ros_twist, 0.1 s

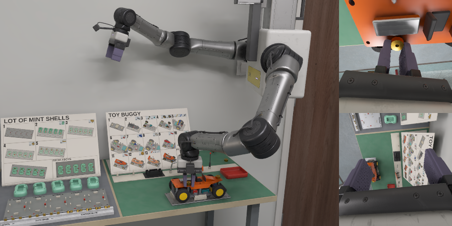R 704 20 1334, 29 11 -95, 34 -94 0, 94. L 386 263 869, 0 0 -100, -100 1 0, 19. Base. Camera 516 1584 1496, -4 -97 -25, -100 3 2

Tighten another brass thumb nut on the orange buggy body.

right_twist: {linear: {x: 0.000, y: 0.000, z: 0.000}, angular: {x: 0.00, y: 0.00, z: 0.00}}
right_gripper: {position: 0.094}
left_twist: {linear: {x: 0.006, y: 0.000, z: 0.000}, angular: {x: 0.00, y: 0.00, z: -0.39}}
left_gripper: {position: 0.009}
cmd_vel: {linear: {x: 0.000, y: 0.000}, angular: {z: 0.00}}
